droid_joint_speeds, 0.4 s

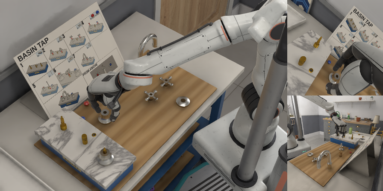R joints -65 0 116 -51 52 56, 357 445 144, -2 -1 -100, 95 31 -3, 24, tips 21 35 176, 22 98 178, 9 62 105, -14 58 94, -30 56 84. Torso joints 412. Camera -523 920 1352, 54 -39 -75, -58 -82 1

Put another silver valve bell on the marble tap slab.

[0.53, -0.01, 0.22, 1.02, -0.92, -1.41, 0.83, 0.000, 0.000, 0.000, 0.000, 0.000, 0.000, 0.000, 0.000, 0.000, 0.000, 0.000, 0.000, 0.000, 0.000, 0.000, 0.000]
